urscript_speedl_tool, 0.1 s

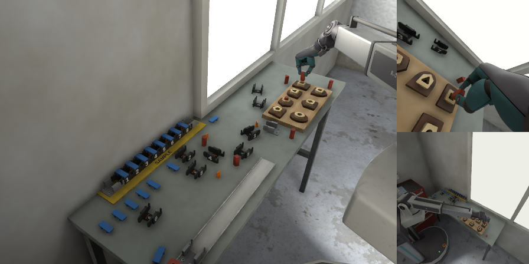R 459 674 1277, 12 99 3, -77 7 64, 0, tips 15 34 121, 16 61 122, 7 32 70, -8 29 65, -17 31 57. Base. Camera 761, 0 62 79, 100 0 0

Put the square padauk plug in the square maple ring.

speedl(in_tool([0.004, -0.002, 0.048, 0.00, 0.00, 0.00]), a=5)
rq_move(255)
set_thumb([0.000, 0.000, 0.000])
set_index([0.000, 0.000, 0.000])
set_middle([0.000, 0.000, 0.000])
set_ring([0.000, 0.000, 0.000])
set_little([0.000, 0.000, 0.000])
set_base([0.000, 0.000, 0.00])
